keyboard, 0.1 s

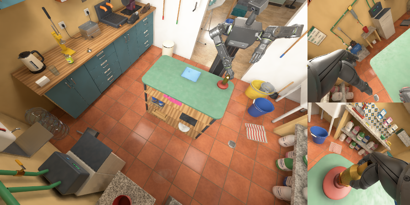R 814 1045 962, 1 100 0, 75 -1 -66, 43, tips 12 11 104, 18 67 106, 3 66 106, -11 60 102, -23 62 92. L 798 695 846, 0 100 0, 52 0 86, 81, tips 13 10 103, 18 -89 104, 3 -90 105, -11 -90 102, -24 -88 86. Base. Camera 2045, 0 85 52, 100 0 0

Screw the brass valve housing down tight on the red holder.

R> r1 s1 e3 x15 L> d1
